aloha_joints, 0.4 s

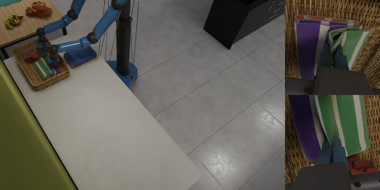R joints -6 31 61 20 -75 -90, 674 -81 908, 26 35 -90, 96 1 28, 8. L joints -14 33 59 3 -75 103, 674 60 903, 28 -12 -95, 96 1 28, 8. Torso joints 762. Base. Camera 961 1530 2554, -39 -40 -83, -79 60 8
[-0.237, 0.575, 1.033, 0.056, -1.306, 1.790, 0.08, -0.103, 0.546, 1.059, 0.345, -1.302, -1.568, 0.09, 0.762, 0.000, 0.000, 0.000]

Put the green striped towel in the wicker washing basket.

[-0.229, 0.639, 0.912, 0.097, -1.417, 1.792, 0.05, -0.098, 0.605, 0.944, 0.359, -1.415, -1.529, 0.05, 0.762, 0.000, 0.000, 0.000]
